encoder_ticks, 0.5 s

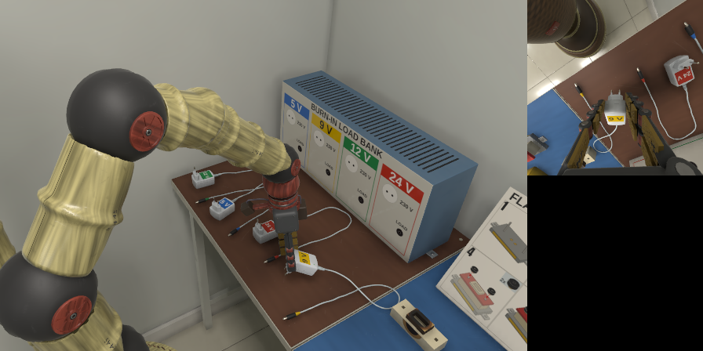R joints -10 -9 38 104 -9 42 55, 493 57 97, 10 -9 -99, 62 78 -1, 42. Torso joints 149. Base. Camera -22 -417 883, 53 59 -62, 75 -66 1
1929,1949,2476,3235,1948,2530,2675,42,149,0,0,2048

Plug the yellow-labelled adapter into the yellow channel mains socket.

1817,1943,2448,3223,1744,2528,2377,30,149,0,0,2048
